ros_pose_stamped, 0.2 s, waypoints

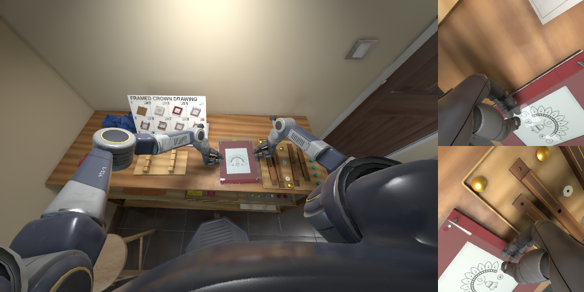R 454 -307 867, 7 76 -64, -20 -62 -76, 2, tips 15 39 125, 25 56 127, 6 56 127, -10 43 56, -22 42 51. L 464 -111 864, -23 -82 -53, 1 -54 84, 1, tips 14 -38 124, 24 -52 125, 6 -54 125, -10 -43 56, -22 -42 50. Base. Head -13 57. Camera 103 -18 1577, 52 -12 -84, -22 -97 0
right_pose: {position: {x: 0.4540, y: -0.3067, z: 0.8671}, orientation: {x: -0.899, y: 0.107, z: 0.011, w: 0.424}}
right_gripper: {position: 0.0016}
right_thumb: {thumb_x: 0.0153, thumb_y: 0.0394, thumb_z: 0.1248}
right_index: {index_x: 0.0249, index_y: 0.0565, index_z: 0.1274}
right_middle: {middle_x: 0.0062, middle_y: 0.0557, middle_z: 0.1265}
right_ring: {ring_x: -0.0099, ring_y: 0.0433, ring_z: 0.0556}
right_little: {little_x: -0.0218, little_y: 0.0417, little_z: 0.0506}
left_pose: {position: {x: 0.4638, y: -0.1110, z: 0.8641}, orientation: {x: 0.872, y: -0.052, z: -0.101, w: 0.476}}
left_gripper: {position: 0.0005}
left_thumb: {thumb_x: 0.0145, thumb_y: -0.0376, thumb_z: 0.1241}
left_index: {index_x: 0.0238, index_y: -0.0522, index_z: 0.1254}
left_middle: {middle_x: 0.0061, middle_y: -0.0540, middle_z: 0.1254}
left_ring: {ring_x: -0.0098, ring_y: -0.0432, ring_z: 0.0558}
left_little: {little_x: -0.0220, little_y: -0.0417, little_z: 0.0505}
base: {forward: 0.0000, left: 0.0000, turn_left: 0.000}
head: {pan: -0.227, tilt: 1.000}

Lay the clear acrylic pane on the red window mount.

right_pose: {position: {x: 0.4532, y: -0.3065, z: 0.8615}, orientation: {x: -0.902, y: 0.109, z: 0.014, w: 0.418}}
right_gripper: {position: 0.0000}
right_thumb: {thumb_x: 0.0193, thumb_y: 0.0524, thumb_z: 0.1208}
right_index: {index_x: 0.0209, index_y: 0.0425, index_z: 0.1224}
right_middle: {middle_x: 0.0057, middle_y: 0.0464, middle_z: 0.1212}
right_ring: {ring_x: -0.0100, ring_y: 0.0436, ring_z: 0.0554}
right_little: {little_x: -0.0214, little_y: 0.0417, little_z: 0.0506}
left_pose: {position: {x: 0.4632, y: -0.1112, z: 0.8587}, orientation: {x: 0.872, y: -0.052, z: -0.103, w: 0.476}}
left_gripper: {position: 0.0000}
left_thumb: {thumb_x: 0.0164, thumb_y: -0.0482, thumb_z: 0.1200}
left_index: {index_x: 0.0222, index_y: -0.0469, index_z: 0.1230}
left_middle: {middle_x: 0.0055, middle_y: -0.0468, middle_z: 0.1216}
left_ring: {ring_x: -0.0099, ring_y: -0.0426, ring_z: 0.0561}
left_little: {little_x: -0.0217, little_y: -0.0418, little_z: 0.0505}
base: {forward: -0.0001, left: 0.0000, turn_left: 0.000}
head: {pan: -0.225, tilt: 0.999}
